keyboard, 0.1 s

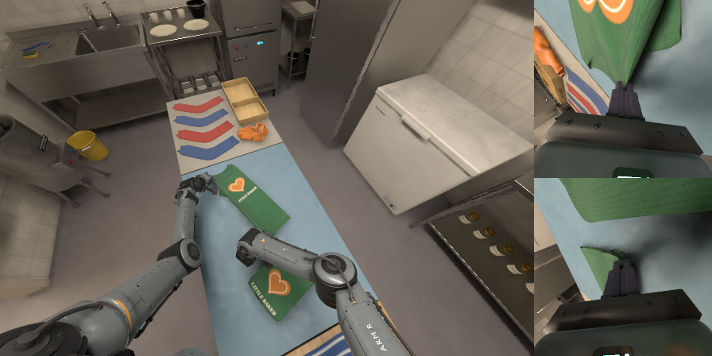R 2 881 183, 36 81 47, -58 59 -57, 5. L -307 879 495, 20 77 60, -58 59 -56, 5. Base. Head 17 60. Camera 918, 0 87 50, 100 0 0

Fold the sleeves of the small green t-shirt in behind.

R> a4 f2 s2 x5 L> a4 f3 s2 x5
